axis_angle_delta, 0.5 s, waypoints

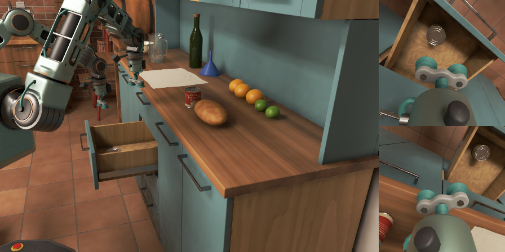R 542 -248 941, 0 -2 -100, 10 99 -2, 40. L 595 -25 799, 5 -3 -100, 39 92 -1, 40. Camera -538 -982 1319, 84 39 -39, 43 -90 2

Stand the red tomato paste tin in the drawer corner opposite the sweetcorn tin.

right position: 4.1 -15.6 3.0; rotation: 0.01 0.04 1.00 10.9
left position: 0.2 -5.3 -15.8; rotation: -0.03 -0.22 -0.98 7.4
